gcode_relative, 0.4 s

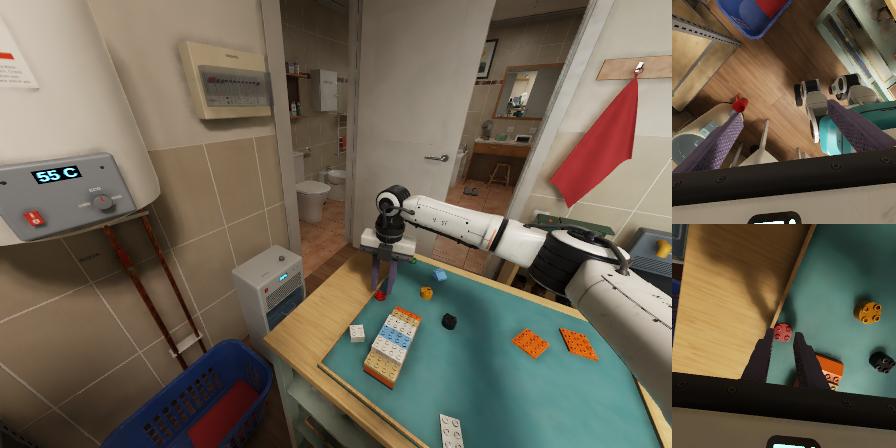R 550 -307 47, 0 0 -100, -66 -75 0, 30. L 232 293 324, 0 0 -100, 0 -100 0, 128. Base. Head -20 29. Camera 156 -31 500, 83 -29 -48, -34 -94 0

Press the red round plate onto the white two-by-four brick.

T1 G91 G1 X0.8 Y1.9 Z-17.6 A0.1 B0.0 C-0.5 S29.7
